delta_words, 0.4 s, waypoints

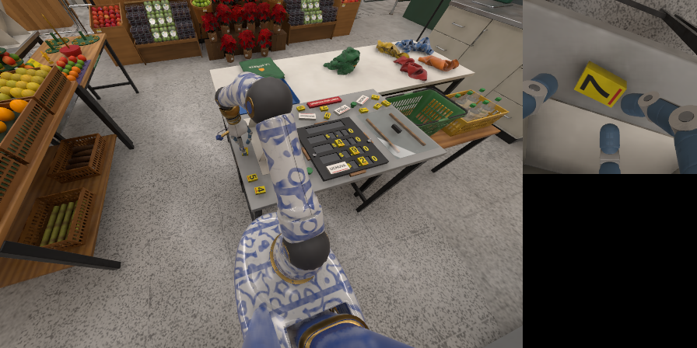R -83 620 579, 18 98 3, -11 -1 99, 47, tips 0 -56 146, 17 10 147, -17 9 147. Base. Camera 669, 0 84 55, 100 0 0

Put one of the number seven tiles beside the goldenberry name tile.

R left 1 down 7 away 12 tipaway 1 close 1i500500500m501500501 B500500500
